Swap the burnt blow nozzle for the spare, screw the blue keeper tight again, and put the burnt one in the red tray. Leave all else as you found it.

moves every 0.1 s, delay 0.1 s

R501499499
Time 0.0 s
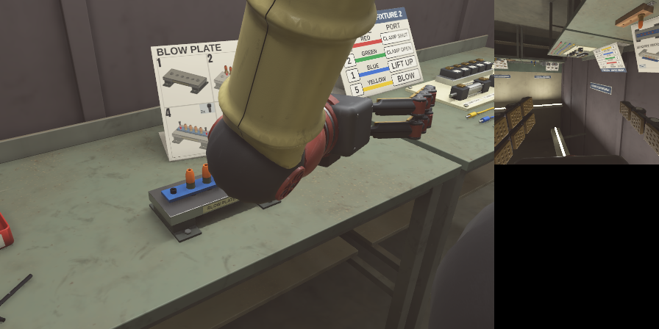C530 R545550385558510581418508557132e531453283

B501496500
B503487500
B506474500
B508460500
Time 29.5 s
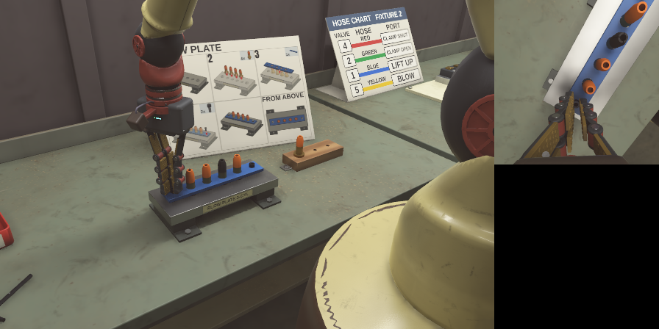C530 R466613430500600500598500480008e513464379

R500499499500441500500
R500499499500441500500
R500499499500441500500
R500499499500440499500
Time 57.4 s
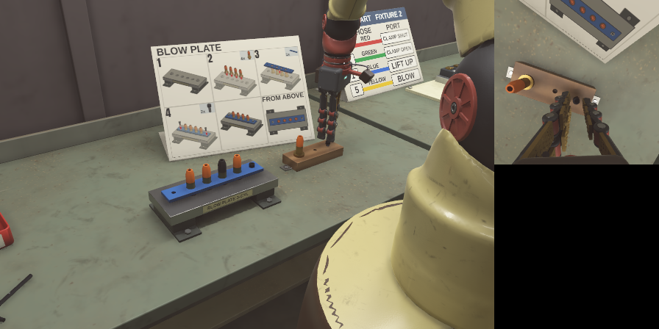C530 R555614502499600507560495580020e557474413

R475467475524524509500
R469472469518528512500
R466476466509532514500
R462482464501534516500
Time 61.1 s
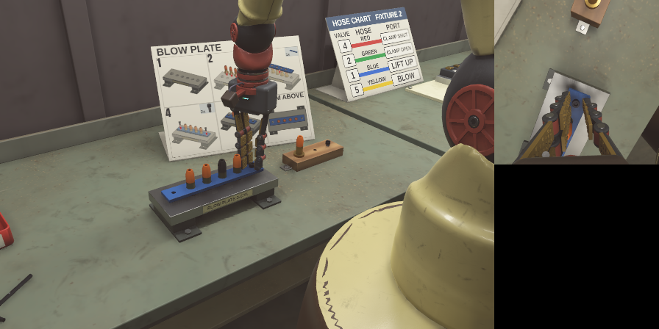C530 R505613456500600499585500448020e531463395

R500497498501476500500
R501498498500454500486
R501498498500442500500
R500499498500439499500
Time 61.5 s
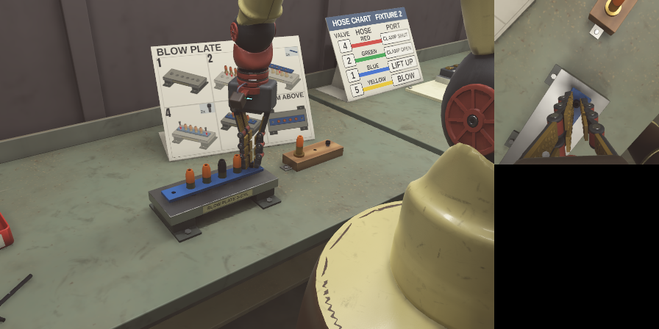C530 R505613457500600500599500487010e532462395

R500499498500438499500
R500499497499438499500
R500499497499438500500
R500499497500439500500
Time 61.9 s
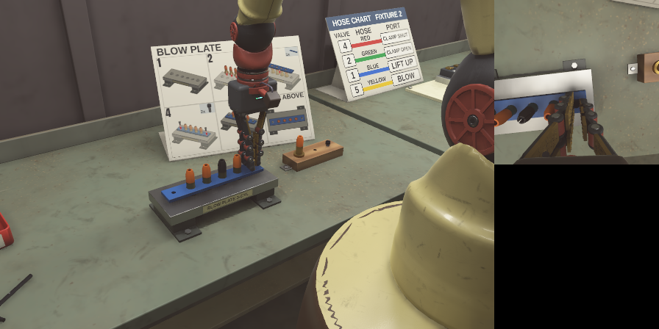C530 R505613457500600500574500567008e531462395

R500499497500439500500
R500499497500438499500
R500499497500438499500
R500499497500438499500
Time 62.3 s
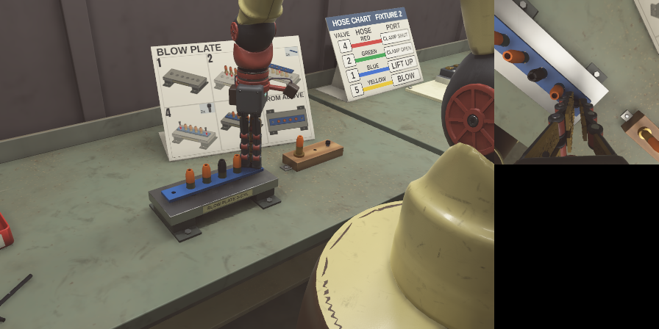C530 R505613457500600500497500600008e531462395

R500499497500439499500
R500499497500439499500
R500499497500438500500
R500499497499438500500
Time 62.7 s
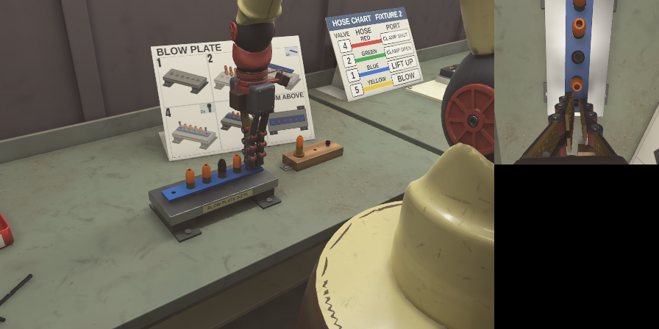C530 R505613457500600501423500563008e531462395

R500499497500439499500
R500499497500443499500
R500499497500463500500
R500499497500485500500
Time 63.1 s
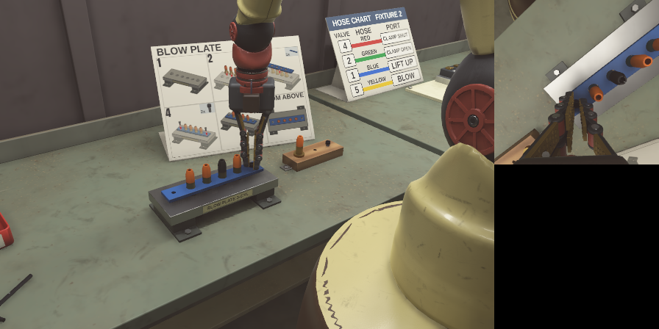C530 R505613457500600500401500487008e531462395

R500499498500497500500
hold
hold
R500499498500501500514
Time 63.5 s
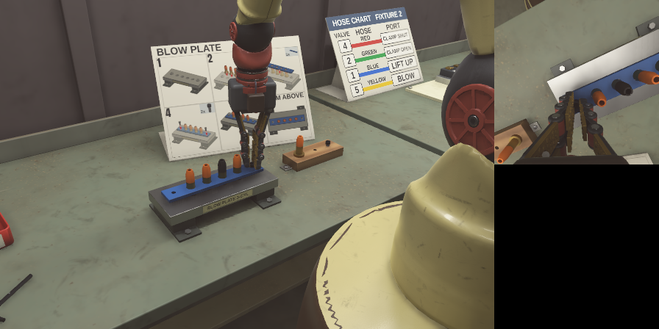C530 R505613456500600500402500481008e531462395

R500499498500501500511
hold
hold
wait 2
R501497499500504500500
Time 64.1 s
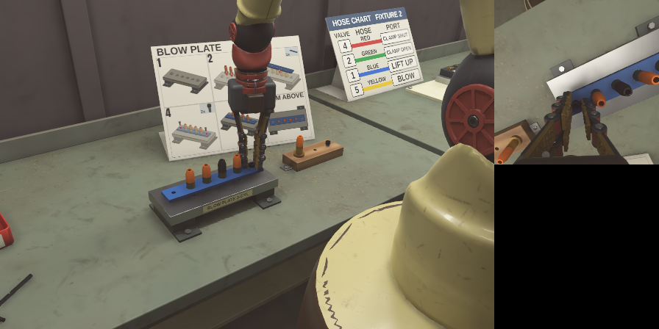C530 R505613456500600500402500481019e531462395

R501493499500524500500
R501489499500546501500
R502489501500559501500
R504493501500562500500
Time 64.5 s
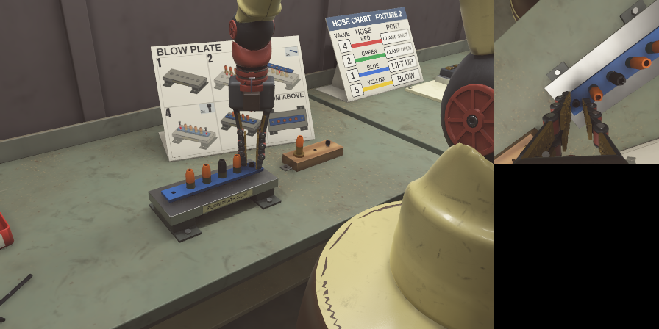C530 R505611456500600500403500523019e532460394

R503497501500562500500
R501498500500561500500
R500498499500561500500
R501498499500561500500
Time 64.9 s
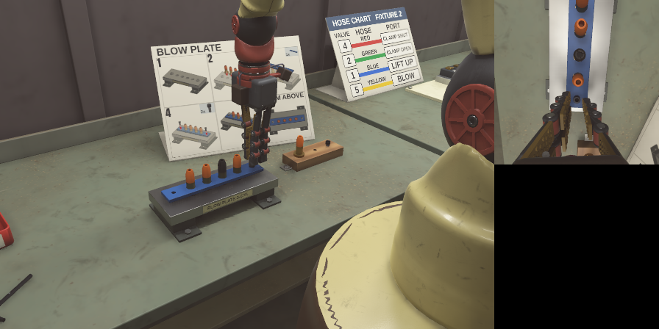C530 R506610457500600500455500589019e532460394

R501498498500561500500
R501498499500561501500
R500498499501561501500
R501499499500561500500
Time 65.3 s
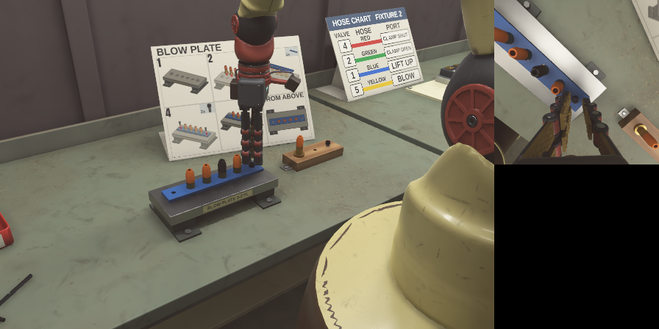C530 R506610457500600500538500592019e532460394

R501498498500561500500
R501498498500561500500
R500498498500560500500
R500498498500560501500
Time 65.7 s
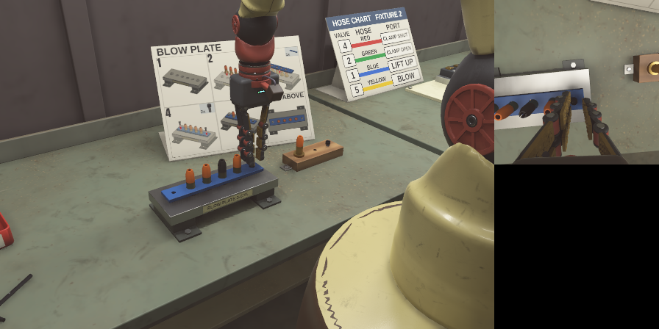C530 R506610457500600500595500532019e532460394

R500498499500561501500
R501498498500561500500
R500498498500561500500
R500499498500561500500
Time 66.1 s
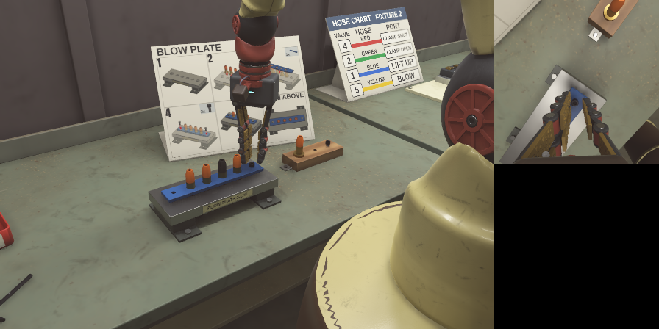C530 R506610457500600500586500449019e532460394

R500499498500561501500
R500498498501561500500
R500498499501561500500
R499498498500561500500
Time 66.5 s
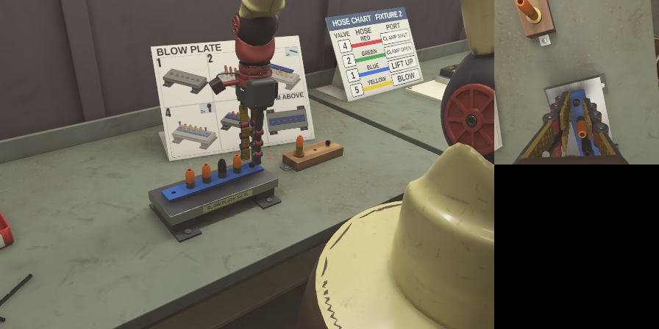C530 R506610457500600500518500402019e532460394

R498500497500561501500
R497501497500560501500
R498505497500552500500
R499507498500541500500
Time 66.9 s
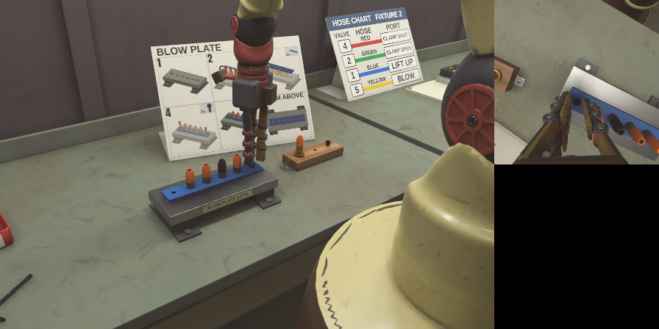C530 R505611456500600500438500422019e531461394

R500505498501524500500
R500500499
hold
hold
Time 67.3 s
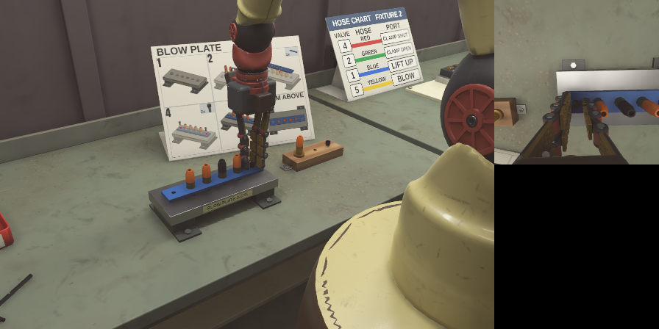C530 R505613456500600500418500443019e531462395

R500498499500500500481
hold
hold
hold
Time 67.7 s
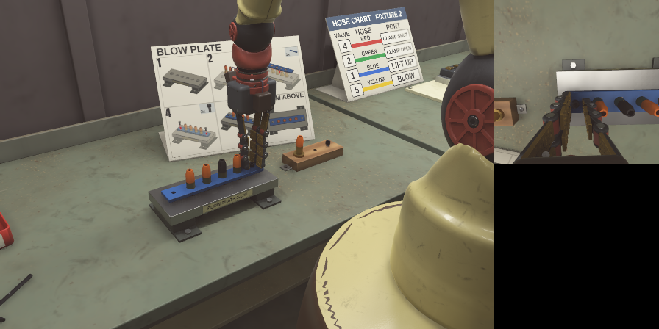C530 R505613456500600500418500443019e531462395

hold
hold
hold
hold
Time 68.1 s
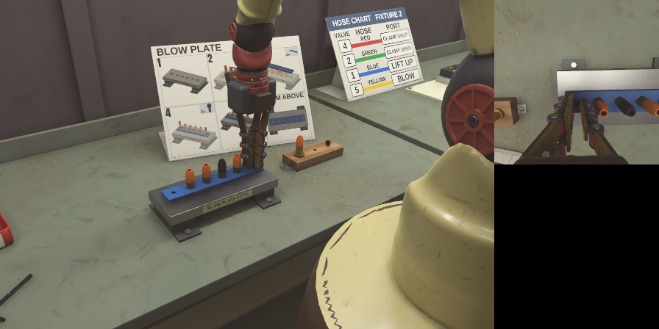C530 R505613456500600500418500443010e531462395

hold
hold
R500498498500496500500
R500498498500476500500
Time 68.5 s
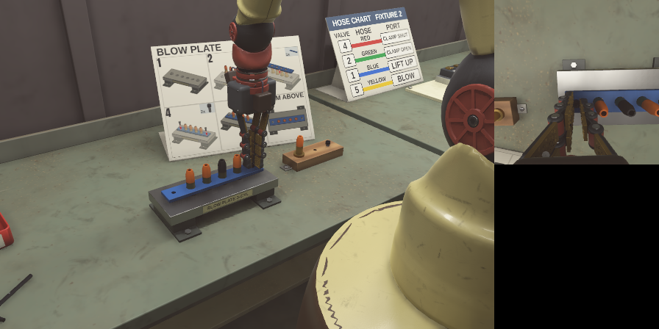C530 R505613456500600500418500442009e531462395

R500498498500455500500
R501498498499443500500
R500498498499441500500
R500498498500440500500
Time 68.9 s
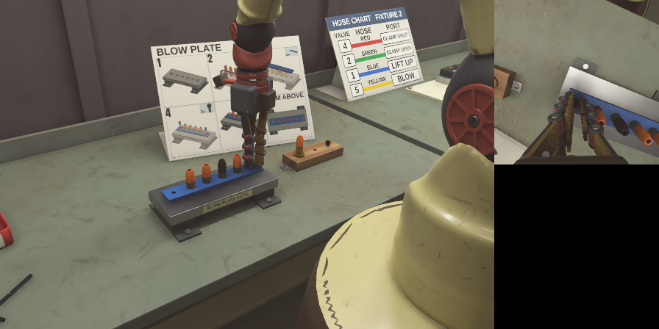C530 R505613456500600500467500406009e531462395

R500498498500440500500
R500498498500440500500
R500498498500441500500
R500498498500441500500
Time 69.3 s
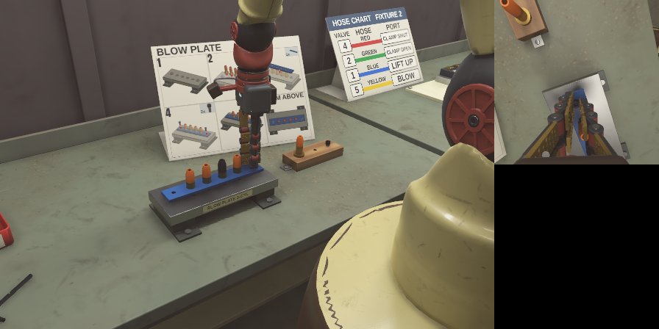C530 R505613456500600500548500412009e531462395

R500498498500441499500
R500498498500440499500
R500498498500440500500
R500498498500440500500
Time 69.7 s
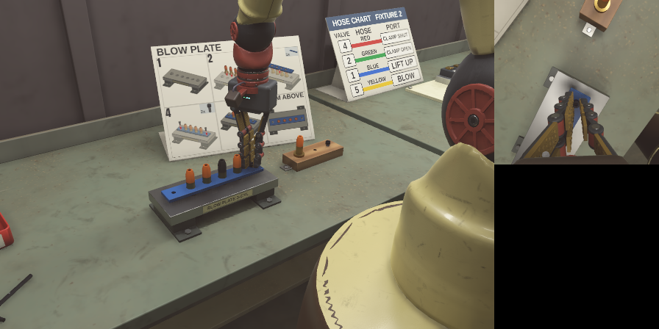C530 R506613456500600500597500477009e531462395

R499498498500441500500
R499498498500441500500
R499498498500441499500
R499498498500440499500
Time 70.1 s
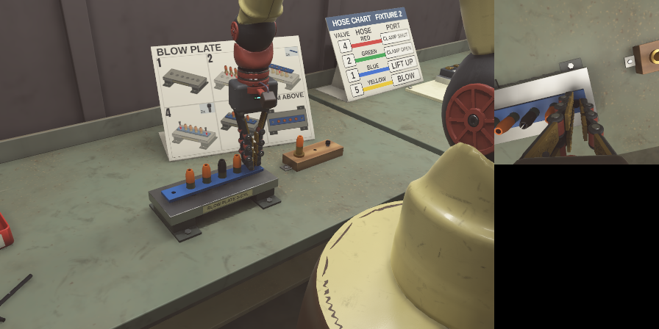C530 R505613457500600500583500556009e531462395

R499498498500440500500
R499498497499440500500
R499498497500441500500
R499498497500441500500
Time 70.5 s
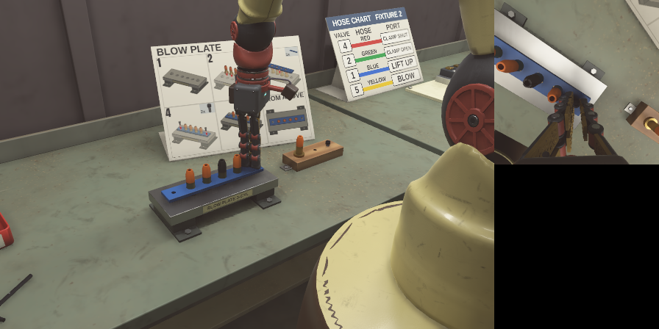C530 R505613457500600500513500599009e531462395

R499498497500441500500
R500498497500440500500
R500498497500440500500
R500498497500440499500
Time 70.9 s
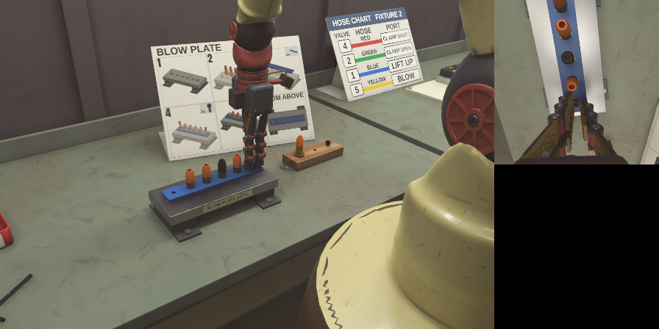C530 R505613457500600500435500576009e531461395

R500498497500441499500
R500498497500441500500
R500498497500444500500
R500499497500463500500
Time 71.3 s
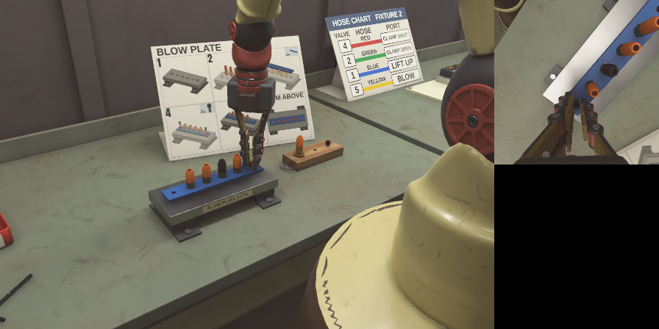C530 R505613457500600500400500503009e531461395

hold
hold
hold
R500499498499500500514
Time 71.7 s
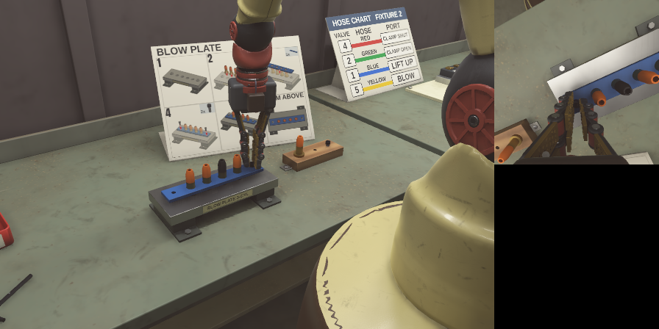C530 R505613456500600501402500481009e531461395

R500499498499500500510
hold
hold
hold
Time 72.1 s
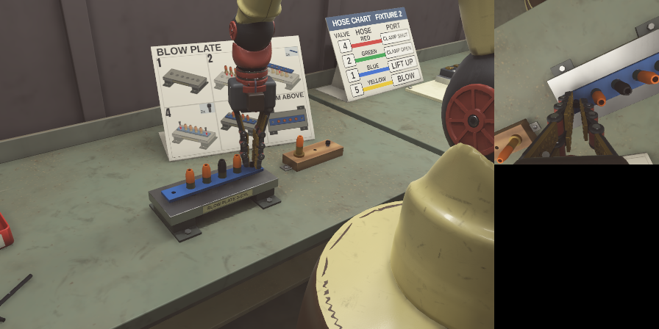C530 R505613456500600500402500480016e531462395

hold
R501495499501513500500
R501491499501536500500
R501489499500555500500
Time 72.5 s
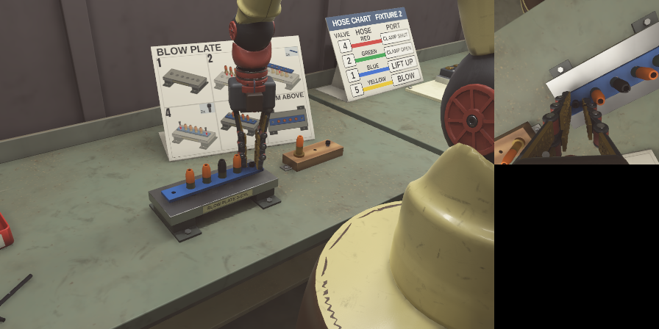C530 R505612456500600500400500502019e531461395

R503491501500561501500
R504495502500562501500
R503498500500561500500
R501499499500561500500
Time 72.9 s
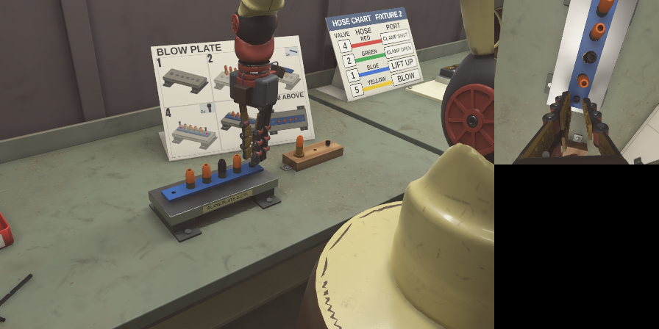C530 R506610457500600500437500577019e532460394

R500498499500561500500
R501497499500561500500
R501498498500561500500
R501498498500561500500
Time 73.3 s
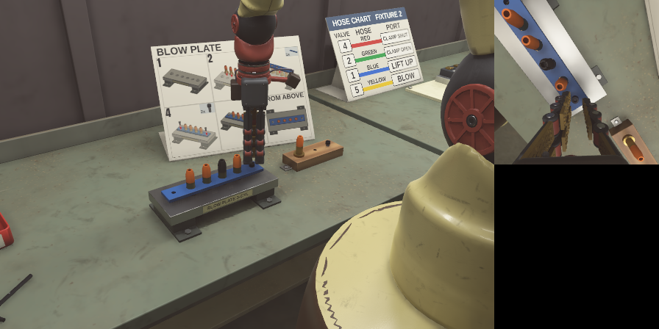C530 R506610457500600500517500599019e532460394

R500498498500561501500
R500498499500561501500
R501499498500561500500
R501499498500561500500
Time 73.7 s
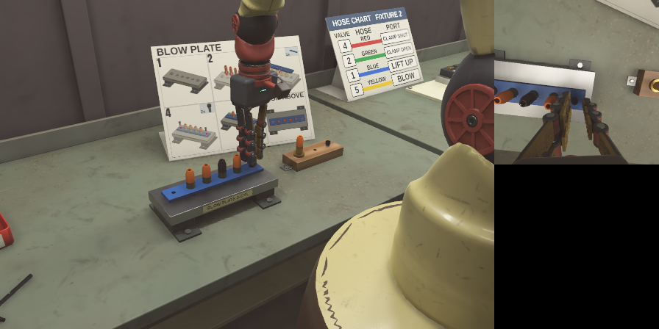C530 R506610457500600500586500551019e532460394

R500498498500561500500
R500498498500561500500
R500498499500561500500
R501498499501561501500
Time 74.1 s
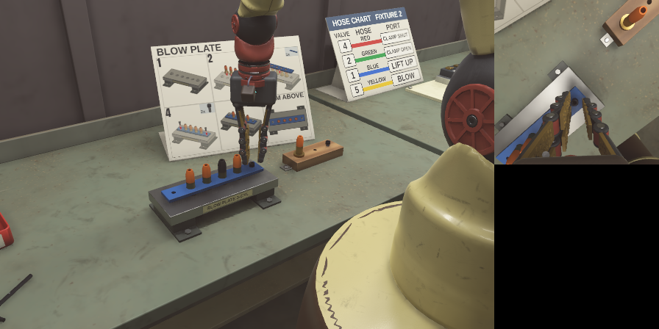C530 R506610457500600499595499468019e532460395

R501498499501561501500
R500498497500561500500
R500498498500560500500
R499498499500560500500
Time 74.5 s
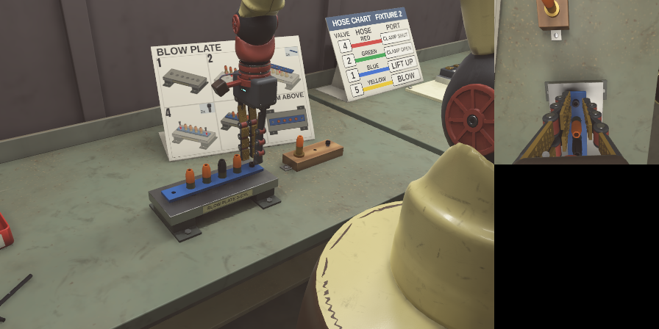C530 R506610457500600500538500408019e532460394

R500498499500561501500
R499499498500561501500
R498500496501561500500
R497503496500556500500
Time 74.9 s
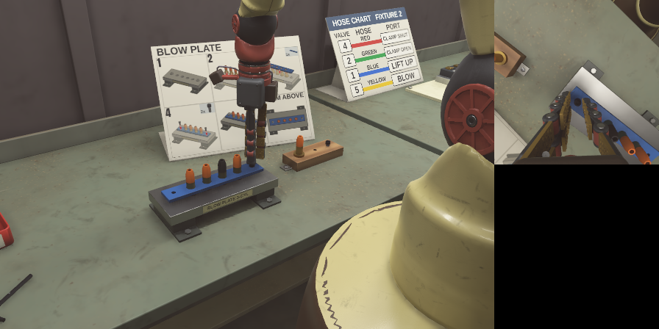C530 R506610457500600500455500411019e532460394

R498506497500548500500
R499507499500533500500
R500503499501516500500
hold
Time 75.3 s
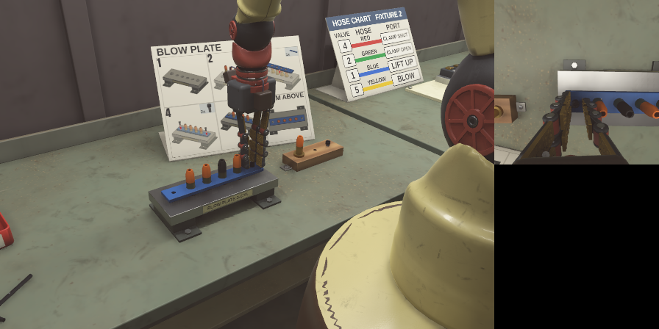C530 R505613456500600500418500443019e531462395

hold
hold
hold
R500499499500500500481
hold
